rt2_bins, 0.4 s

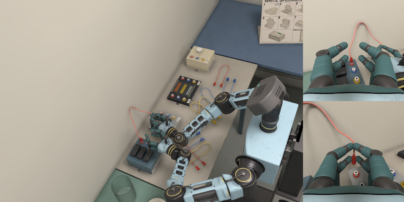R 669 -54 112, 94 -34 0, -33 -93 -14, 0, tips 18 -6 132, 19 6 131, -19 12 131, -19 -10 131. L 599 95 181, 97 -24 -2, -24 -97 -8, 26, tips 19 21 131, 19 -21 131, -19 -21 131, -19 21 131. Base. Camera -12 835 1615, 38 -51 -77, -88 -46 -13

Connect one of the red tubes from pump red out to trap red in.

0 128 129 122 115 131 122 255 128 128 128 128 128 128 128 128 128 128 128 128 127 128 128 127 129 127 197 128 128 128 128 128 128 128 128 128 128 128 128 128 128 128
